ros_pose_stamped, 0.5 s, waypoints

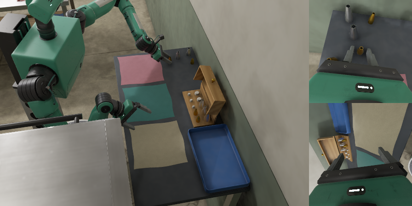R 528 -195 993, 68 24 -69, -60 -36 -71, 110. L 585 377 879, 71 21 -67, 26 -96 -1, 39. Base. Camera 751 -1061 2126, -12 65 -75, 99 17 0
right_pose: {position: {x: 0.5281, y: -0.1951, z: 0.9927}, orientation: {x: -0.786, y: 0.478, z: -0.248, w: 0.304}}
right_gripper: {position: 0.1100}
left_pose: {position: {x: 0.5851, y: 0.3766, z: 0.8791}, orientation: {x: -0.906, y: -0.119, z: -0.401, w: 0.061}}
left_gripper: {position: 0.0394}
base: {forward: 0.0000, left: 0.0000, turn_left: 0.000}

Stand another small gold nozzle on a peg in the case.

right_pose: {position: {x: 0.5279, y: -0.1950, z: 0.9928}, orientation: {x: -0.786, y: 0.478, z: -0.248, w: 0.304}}
left_pose: {position: {x: 0.5877, y: 0.3752, z: 0.8784}, orientation: {x: -0.906, y: -0.119, z: -0.401, w: 0.061}}
left_gripper: {position: 0.0294}
base: {forward: 0.0000, left: 0.0001, turn_left: 0.000}
